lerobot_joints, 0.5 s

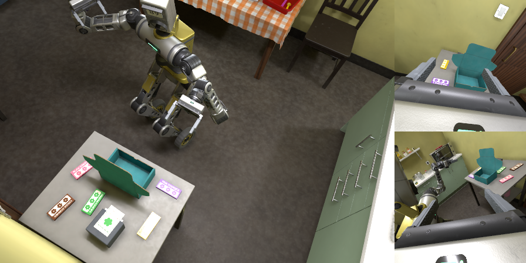R joints 67 42 6 112 -56 96 11, 314 -187 424, 12 95 -29, 96 -18 -21, 110. L joints 6 58 54 134 -125 89 25, 375 472 339, 94 26 -24, 28 -96 6, 110. Torso joints 315. Base. Camera 885 914 1435, -43 -29 -86, -70 71 11
{"right_j1.pos": 66.6, "right_j2.pos": 42.2, "right_j3.pos": 6.0, "right_j4.pos": 111.9, "right_j5.pos": -56.1, "right_j6.pos": 96.1, "right_j7.pos": 10.9, "right_grip.pos": 100, "left_j1.pos": 5.8, "left_j2.pos": 58.1, "left_j3.pos": 54.1, "left_j4.pos": 134.3, "left_j5.pos": -124.7, "left_j6.pos": 88.7, "left_j7.pos": 24.8, "left_grip.pos": 100, "t1.pos": 314.9, "forward.pos": 0.0, "left.pos": 0.0, "turn_left.pos": 0.0}

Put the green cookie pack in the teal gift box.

{"right_j1.pos": 66.6, "right_j2.pos": 42.1, "right_j3.pos": 5.9, "right_j4.pos": 111.9, "right_j5.pos": -56.3, "right_j6.pos": 96.0, "right_j7.pos": 10.8, "right_grip.pos": 100, "left_j1.pos": 5.8, "left_j2.pos": 58.1, "left_j3.pos": 54.1, "left_j4.pos": 134.1, "left_j5.pos": -124.7, "left_j6.pos": 88.6, "left_j7.pos": 24.6, "left_grip.pos": 100, "t1.pos": 314.9, "forward.pos": -72.7, "left.pos": -10.3, "turn_left.pos": 15.7}
